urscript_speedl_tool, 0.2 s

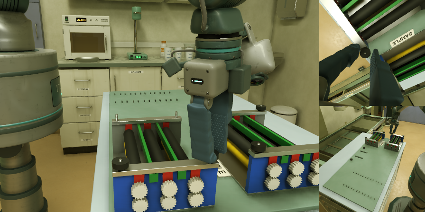R 95 177 376, 7 99 8, 61 -10 79, 30. Base. Camera 296, 0 28 96, 100 -1 0

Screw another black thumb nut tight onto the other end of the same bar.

speedl(in_tool([0.031, -0.008, -0.003, 0.00, 0.23, -2.15]), a=5)
rq_move(171)
set_base([0.000, 0.000, 0.00])
